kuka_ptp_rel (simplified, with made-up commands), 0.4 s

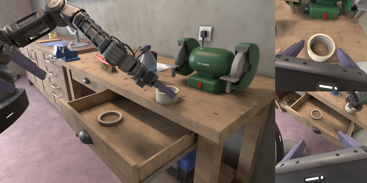R joints -17 -22 3 146 18 33 89, 350 -28 1066, 33 57 -75, 93 -6 36, 110. L joints 18 52 34 88 -111 58 -80, 738 246 928, 64 39 -67, 52 -85 0, 110. Torso joints 560. Camera 730 -489 1235, -13 91 -39, 99 12 -4

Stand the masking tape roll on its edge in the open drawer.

R: PTP_REL {A1 0.00, A2 -0.06, A3 0.02, A4 0.05, A5 0.00, A6 0.00, A7 0.01}
L: PTP_REL {A1 0.84, A2 4.01, A3 -0.05, A4 -4.30, A5 -2.13, A6 -1.21, A7 -1.12}
